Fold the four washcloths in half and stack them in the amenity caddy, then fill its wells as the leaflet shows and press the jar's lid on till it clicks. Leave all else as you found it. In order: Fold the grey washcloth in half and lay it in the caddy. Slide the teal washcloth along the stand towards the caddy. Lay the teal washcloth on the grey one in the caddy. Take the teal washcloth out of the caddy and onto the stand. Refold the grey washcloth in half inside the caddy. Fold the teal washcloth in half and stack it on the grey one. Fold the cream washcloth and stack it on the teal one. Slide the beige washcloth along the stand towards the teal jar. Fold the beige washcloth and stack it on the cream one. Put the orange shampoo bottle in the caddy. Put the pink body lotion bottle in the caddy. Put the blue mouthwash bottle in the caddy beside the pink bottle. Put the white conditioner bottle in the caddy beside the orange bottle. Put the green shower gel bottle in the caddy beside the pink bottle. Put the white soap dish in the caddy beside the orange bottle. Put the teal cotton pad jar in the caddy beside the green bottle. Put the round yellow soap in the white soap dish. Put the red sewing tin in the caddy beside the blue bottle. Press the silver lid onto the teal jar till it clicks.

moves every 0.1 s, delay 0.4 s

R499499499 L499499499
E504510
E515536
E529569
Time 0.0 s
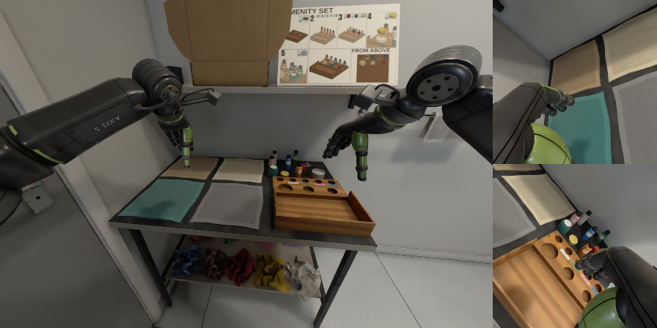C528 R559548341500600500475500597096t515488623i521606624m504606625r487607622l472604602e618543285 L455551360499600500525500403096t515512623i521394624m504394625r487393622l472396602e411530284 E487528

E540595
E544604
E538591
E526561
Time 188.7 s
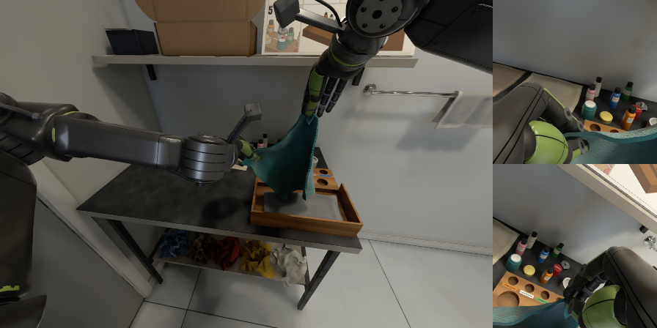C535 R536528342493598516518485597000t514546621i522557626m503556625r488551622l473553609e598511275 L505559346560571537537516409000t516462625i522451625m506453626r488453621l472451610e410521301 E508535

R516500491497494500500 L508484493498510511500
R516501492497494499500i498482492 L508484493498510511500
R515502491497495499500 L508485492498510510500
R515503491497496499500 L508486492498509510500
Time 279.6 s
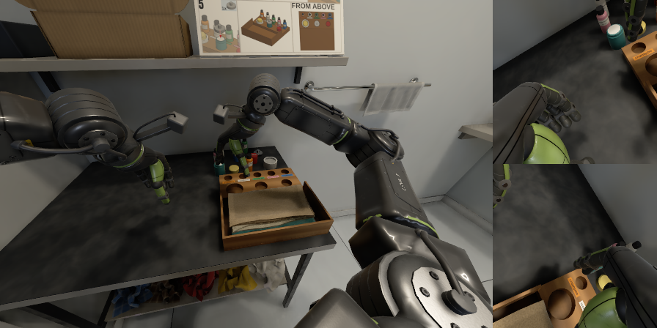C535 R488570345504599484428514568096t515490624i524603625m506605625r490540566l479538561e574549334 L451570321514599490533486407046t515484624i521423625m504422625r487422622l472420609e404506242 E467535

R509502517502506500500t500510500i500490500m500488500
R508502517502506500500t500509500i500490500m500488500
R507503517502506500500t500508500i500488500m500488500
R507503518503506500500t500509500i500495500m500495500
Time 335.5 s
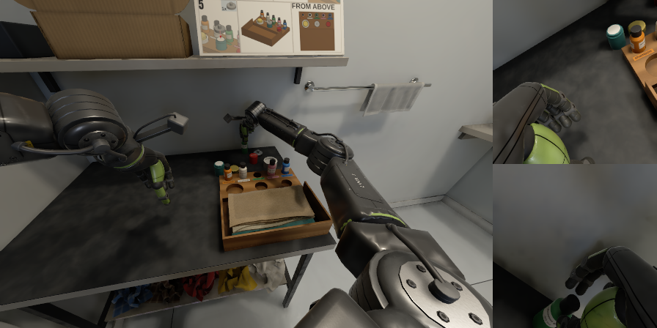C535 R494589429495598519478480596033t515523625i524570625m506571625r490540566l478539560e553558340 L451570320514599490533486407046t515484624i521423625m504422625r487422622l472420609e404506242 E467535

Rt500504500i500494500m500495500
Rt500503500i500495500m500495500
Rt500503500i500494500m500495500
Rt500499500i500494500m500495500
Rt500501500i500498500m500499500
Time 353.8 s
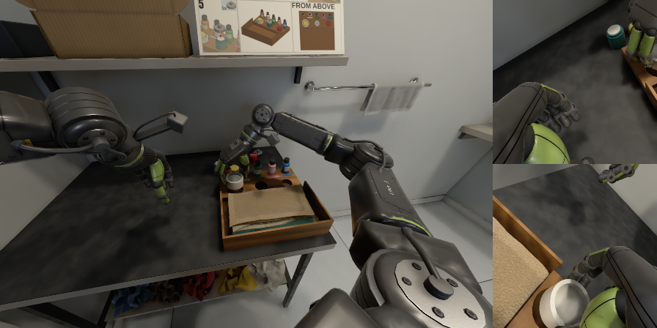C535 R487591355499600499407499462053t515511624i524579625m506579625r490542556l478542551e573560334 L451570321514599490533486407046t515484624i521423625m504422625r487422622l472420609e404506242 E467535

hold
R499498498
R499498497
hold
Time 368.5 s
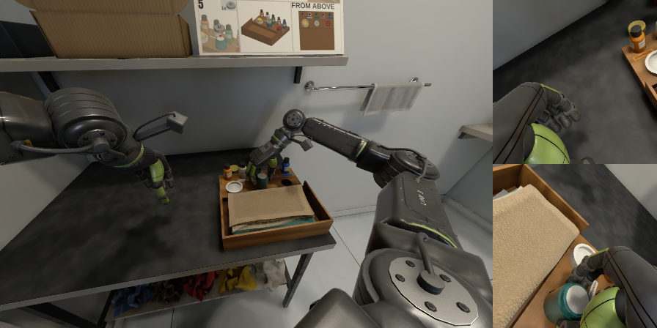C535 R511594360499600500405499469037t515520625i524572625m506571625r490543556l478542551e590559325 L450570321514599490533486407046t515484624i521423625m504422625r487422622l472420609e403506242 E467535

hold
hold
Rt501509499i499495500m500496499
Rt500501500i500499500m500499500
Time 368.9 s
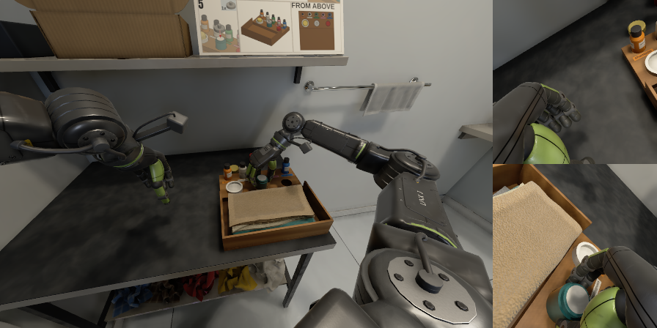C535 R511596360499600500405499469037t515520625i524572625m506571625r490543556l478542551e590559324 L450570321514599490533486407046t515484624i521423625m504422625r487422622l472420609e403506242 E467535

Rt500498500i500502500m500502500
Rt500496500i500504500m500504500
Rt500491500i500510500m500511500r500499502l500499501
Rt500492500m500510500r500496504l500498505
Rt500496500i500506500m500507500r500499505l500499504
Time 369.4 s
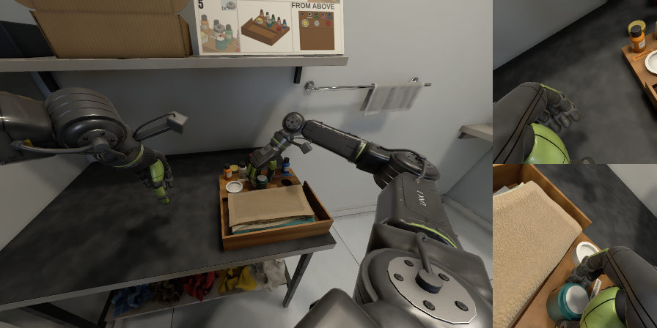C535 R511596360499600500405499469040t515518625i524573626m506572626r490543556l478542551e590559324 L450570321514599490533486407046t515484624i521423625m504422625r487422622l472420609e403506242 E467535

Ri500501500m500502500r500499503l501498504
Rr500501505l501499504
Rl501499504
R500495499
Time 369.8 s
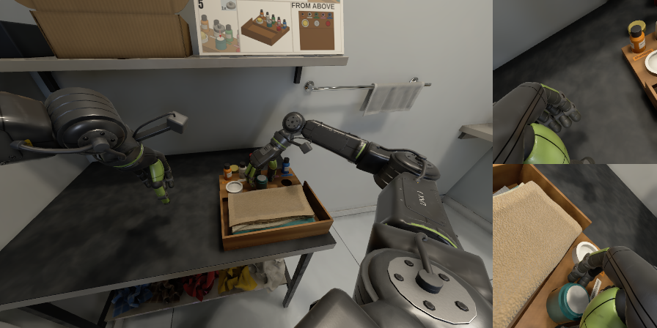C535 R511596360499600500405499469057t515510625i524582626m507583626r490540559l478540554e590559324 L450570321514599490533486407046t515484624i521423625m504422625r487422622l472420609e403506242 E467535

R499488499r500500502l500500502
R499480499
R499473498r500499501
R499471498r500499501
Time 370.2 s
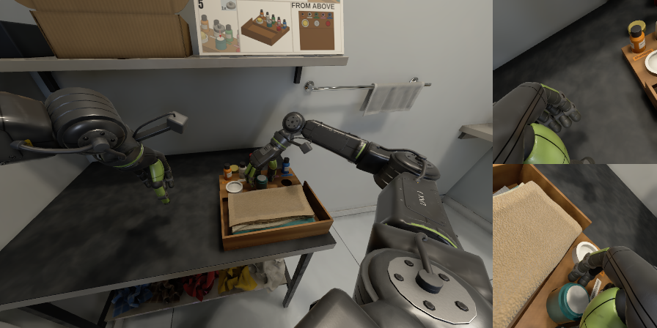C535 R511595360499600500405499469057t515511625i524582626m507583626r490541564l479539559e590559324 L450570321514599490533486407046t515484624i521423625m504422625r487422622l472420609e403506242 E467535

R500473498
R500482499
R500491499
hold
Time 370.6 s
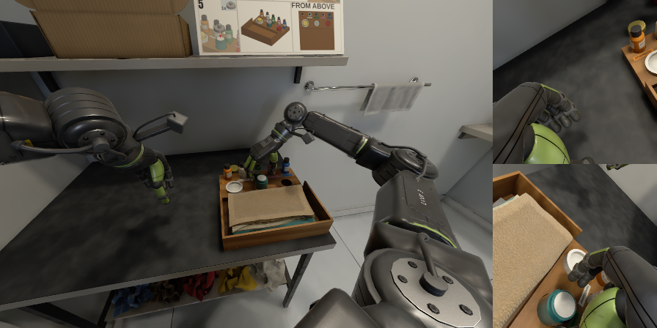C535 R511585360499600500405499469057t515511625i524582626m507583626r490541566l478539560e589557326 L450570321514599490533486407046t515484624i521423625m504422625r487422622l472420609e403506242 E467535

hold
hold
R493498504
R486496511500501500500i500501500
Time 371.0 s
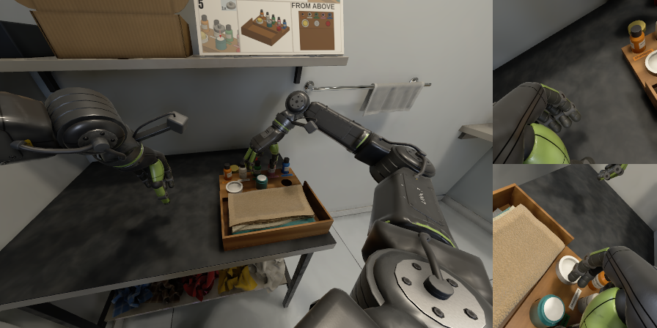C535 R511581360499600500405499469057t515511625i524582626m507583626r490540566l478539560e588556326 L450570321514599490533486407046t515484624i521423625m504422625r487422622l472420609e403506242 E467535

R479496517500502499500
R475496521500502499500e472496517
R474497524500502500500e470495516
R475498524500503500500
R474501526500503500500
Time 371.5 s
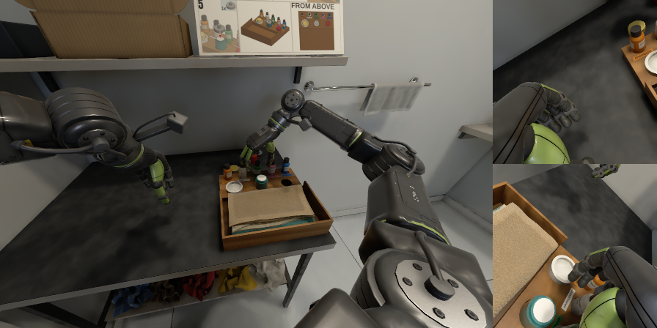C535 R506580364499600499405499470057t515511625i524583626m507583626r490540566l478539560e582556330 L450570321514599490533486407046t515484624i521423625m504422625r487422622l472420609e403506242 E467535

R474502528501503500500
R475504528501503499500
R478507525501503499500
R484512520501502500500
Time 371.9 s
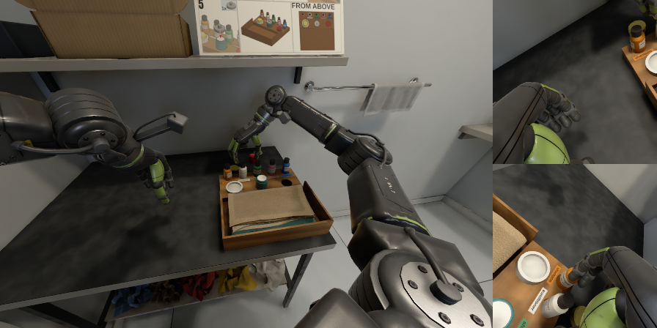C535 R495580375499600498404499474057t515511625i524583626m507583626r490540566l478539560e568555337 L451570321514599490533486407046t515484624i521423625m504422625r487422622l472420609e404506242 E467535

R491517514
R495523509
R497527506
R498523503
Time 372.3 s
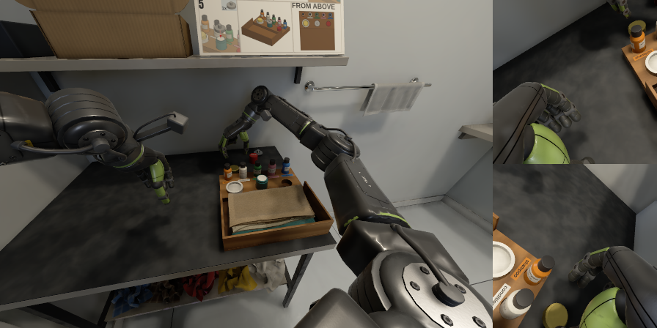C535 R486583387500600498403499477057t515511625i524583626m507583626r490540566l478539560e553554340 L451570321514599490533486407046t515484624i521423625m504422625r487422622l472420609e404506242 E467535

R500517501e502504499
R500508499e501502500
Re500501500
hold
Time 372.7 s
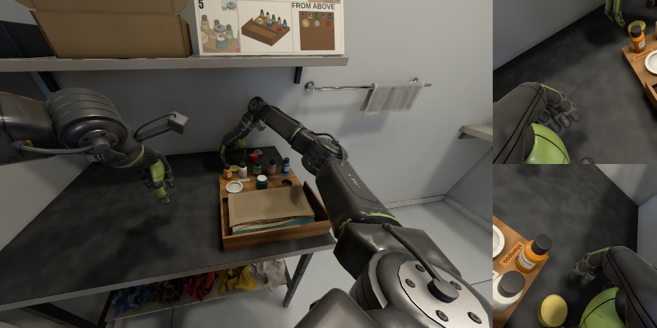C535 R484594390499600499403499477057t515511625i524583626m507583626r490540566l478539560e549559340 L451570320514599490533486407046t515484624i521423625m504422625r487422622l472420609e404506242 E467535

R500499499
R500499499
R500501499500501499500
R500504499
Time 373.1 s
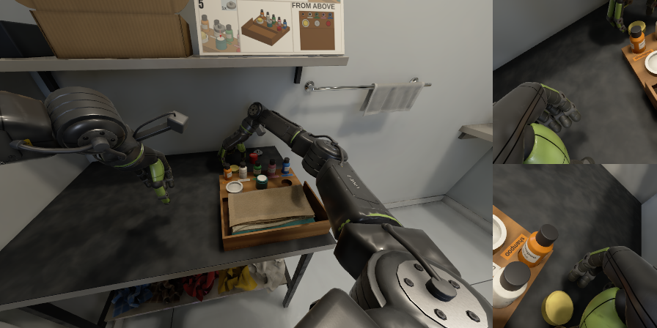C535 R484596390499600499403499477057t515511625i524583626m507583626r490540566l478539560e550559340 L451570321514599490533486407046t515484624i521423625m504422625r487422622l472420609e404506242 E467535

R499507499
R499510499
R500510499
R500510499500501499500
R500507499
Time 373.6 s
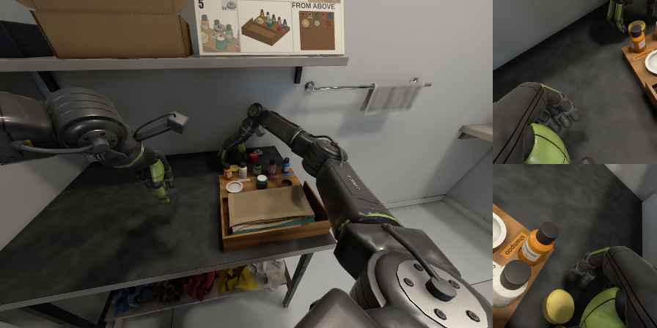C535 R484598390500600499402500478057t515511625i524583626m507583626r490540566l478539560e550560340 L451570321514599490533486407046t515484624i521423625m504422625r487422622l472420609e404506242 E467535

R500504498
hold
R500499499
hold
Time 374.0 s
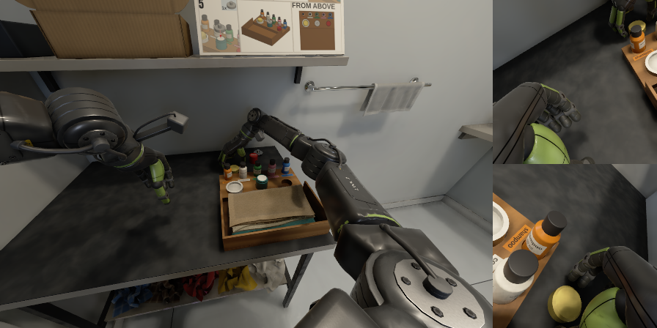C535 R484603391501600499402501479057t515511625i524583626m507583626r490540566l478539560e550562340 L451570321514599490533486407046t515484624i521423625m504422625r487422622l472420609e404506242 E467535

Rt500504500i500495500m500495500
hold
Rt500504500m500494500
Rt500504500i500494500m500494500
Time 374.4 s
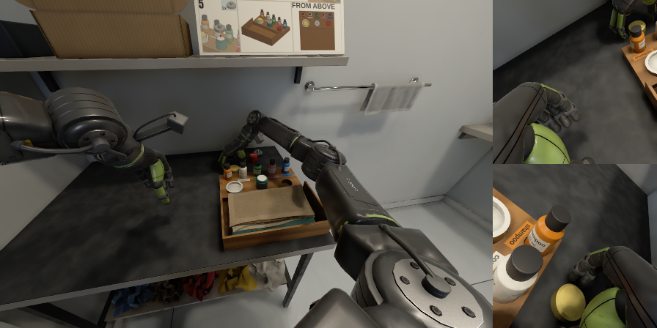C535 R484604391501600499402501479057t515511625i524583626m507583626r490540566l478539560e550562340 L451570321514599490533486407046t515484624i521423625m504422625r487422622l472420609e404506242 E467535

Rt500504500i500494500m500494500
Rt500504500i500494500m500494500
Rt500505500i499493500m500494500
Rt500500499i499496500m500497500
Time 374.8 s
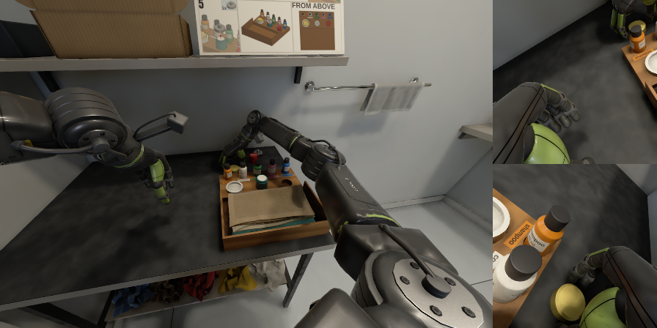C535 R484604391501600499402501479048t515515625i524578626m506577626r490540566l478539560e550562340 L451570321514599490533486407046t515484624i521423625m504422625r487422622l472420609e404506242 E467535

Rt500506499i499497499m500498499
Rt501512498i499495499m500496498r500500497l501500498
Rt501517497i499494498m500494497
Rr500500497l501500497
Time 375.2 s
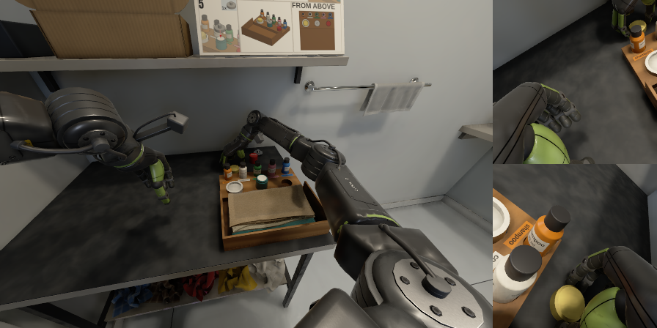C535 R484604391501600499402501479039t515517625i524572626m506571626r490540566l478539560e550562340 L451570321514599490533486407046t515484624i521423625m504422625r487422622l472420609e404506242 E467535

Rt501516497i499491498m500492498r500500497l501500497
Rr500500497
Rr500500497l500500498
Rr500500497l500500498
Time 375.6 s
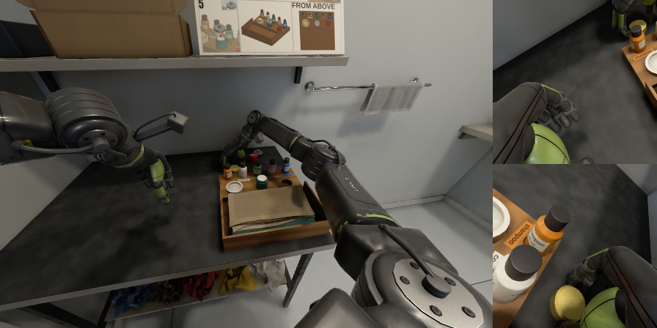C535 R484604391501600499402501479038t515518624i523572626m506571625r490540564l479539558e550562340 L451570321514599490533486407046t515484624i521423625m504422625r487422622l472420609e404506242 E467535

hold
Rr500501497l500501498
hold
R500495498
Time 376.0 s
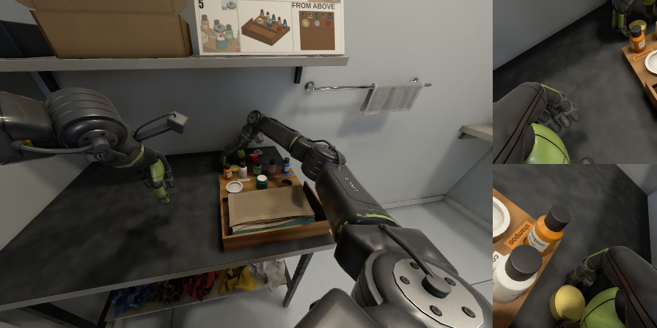C535 R484604391501600499402501479037t515519624i524571625m507570625r490540559l479539554e550562340 L451570321514599490533486407046t515484624i521423625m504422625r487422622l472420609e404506242 E467535

R500488498500499501500t500515497r499501499l500501499
R500479499
R499471498
R499467496r500501499l500501499
R500466495
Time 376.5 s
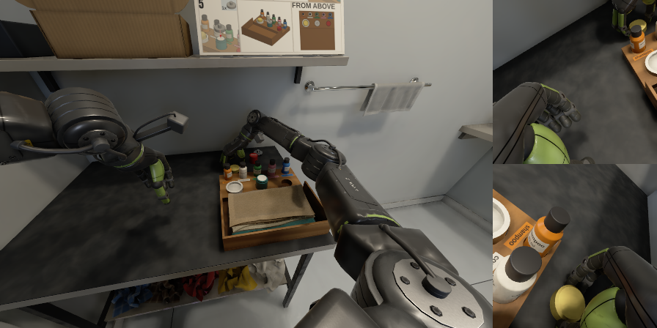C535 R484602390501600499402500478037t515519624i524571625m507570625r490541557l479540552e550562340 L451570321514599490533486407046t515484624i521423625m504422625r487422622l472420609e404506242 E467535

R501469493
R501473489e508488499 Le500501501
R502477482501499500500
R502481474501498501500
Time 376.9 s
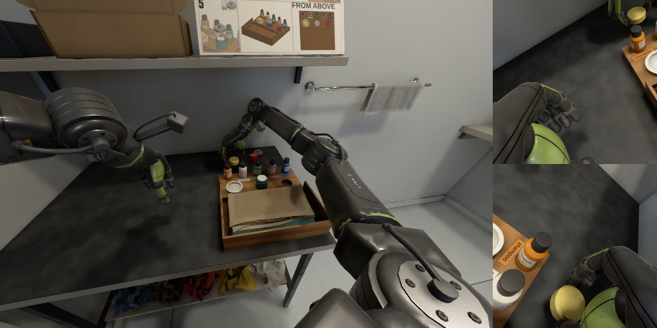C535 R484589390500600499402500478037t515518624i524571625m507570625r490542556l478542551e550556340 L451570320514599490533486407046t515484624i521423625m504422625r487422622l472420609e404506242 E467535

R503487469
R503494468500499501500
R502498468500498500500
R501499468500497500500
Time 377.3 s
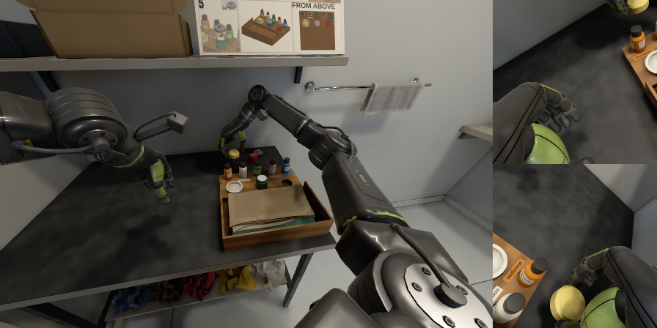C535 R485580382500600500403500477037t515518624i524571625m507570625r490542556l478542551e556553340 L451570321514599490533486407046t515484624i521423625m504422625r487422622l472420609e404506242 E467535

R501502469500497500500
R502506469500497501500
R502511472500497501500e518505493
R501518477499498500500e515503494
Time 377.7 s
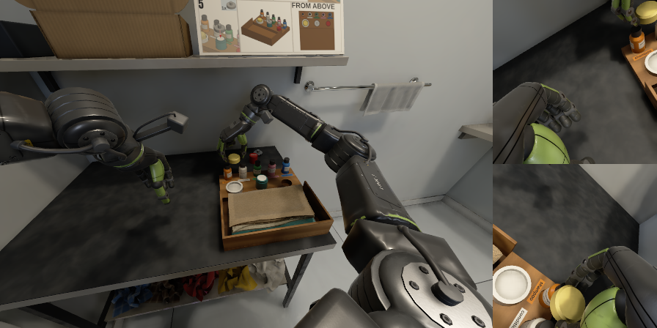C535 R486579369500600501403500474037t515518624i524571625m507570625r490542556l478542551e566555337 L451570321514599490533486407046t515484624i521423625m504422625r487422622l472420609e404506242 E467535

R500521484e509505496
R500522491500499500500
R501519496
R500515497
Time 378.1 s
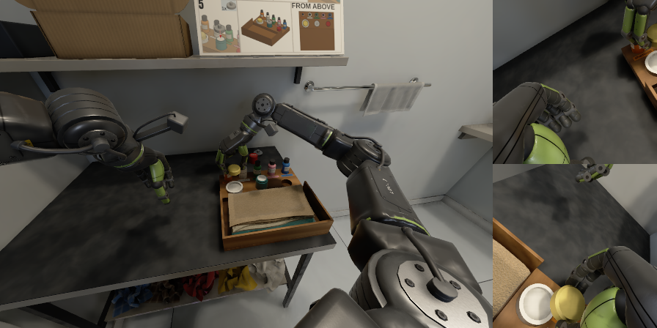C535 R487584358499600501404499471037t515518624i524571625m507570625r490542556l478542551e573557335 L451570321514599490533486407046t515484624i521423625m504422625r487422622l472420609e404506242 E467535

R500509498
hold
hold
hold
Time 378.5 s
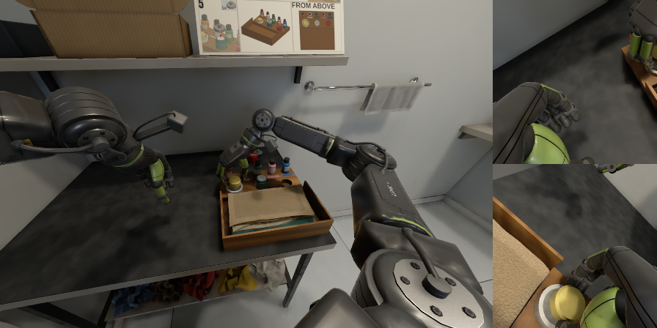C535 R487593355499600500405499470037t515518624i524571625m507570625r490542556l478542551e575560334 L451570321514599490533486407046t515484624i521423625m504422625r487422622l472420609e404506242 E467535

hold
R499499499
R499500499
R499502498
R499502498
R499502499
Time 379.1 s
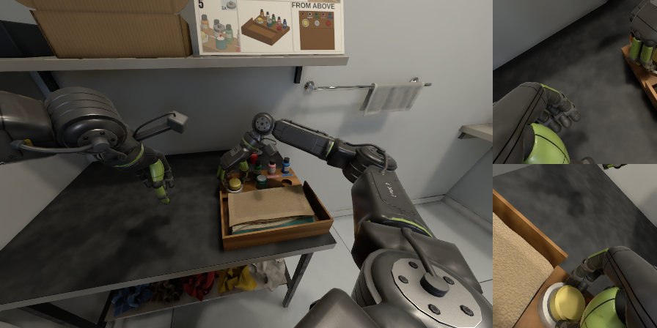C535 R487594355499600501405499470037t515518624i524571625m507570625r490542556l478542551e575560333 L451570321514599490533486407046t515484624i521423625m504422625r487422622l472420609e404506242 E467535

R500502499
R500502499
Rt502516498i500493499m499493498r500501500
hold
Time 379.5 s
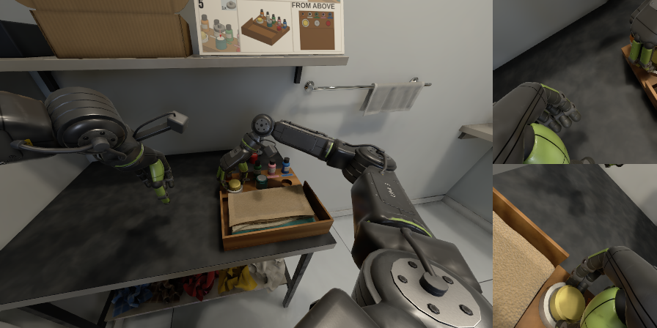C535 R487595355499600500405499470037t515518624i524571625m507570625r490542556l478542551e575561334 L451570321514599490533486407046t515484624i521423625m504422625r487422622l472420609e404506242 E467535

hold
R500501498
R500500498t501512498i499494499m500495498
Rt500504500i500498500m500498500
Rt500499500i500501500m500501500
